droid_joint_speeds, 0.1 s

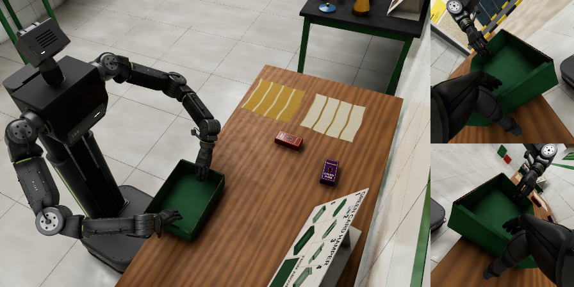R joints 48 31 -58 74 87 -67 -63, 532 -104 855, 0 0 -100, 2 100 0, 81, tips 13 -10 103, 18 90 104, 3 89 105, -10 90 102, -24 88 85. L joints 39 43 -50 84 86 -64 -58, 508 184 854, 0 0 -100, -18 98 0, 81, tips 12 11 103, 18 -88 105, 3 -90 106, -11 -90 102, -24 -88 86. Torso joints 781. Base. Camera 1102 -529 2075, -38 54 -75, 85 52 -7

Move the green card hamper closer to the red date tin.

[0.00, 0.00, 0.00, 0.00, 0.00, 0.00, 0.00, 0.00, -0.001, 0.051, 0.006, 0.000, -0.050, 0.005, -0.002, -0.029, 0.002, 0.000, -0.025, 0.000, -0.001, -0.020, 0.010, 0.00, 0.00, 0.00, 0.00, 0.00, 0.00, 0.00, 0.00, -0.002, -0.021, 0.016, -0.001, 0.033, 0.011, -0.002, 0.021, -0.002, 0.000, 0.025, 0.000, 0.000, 0.000, 0.000, 0.000, 0.000, 0.000, 0.00]
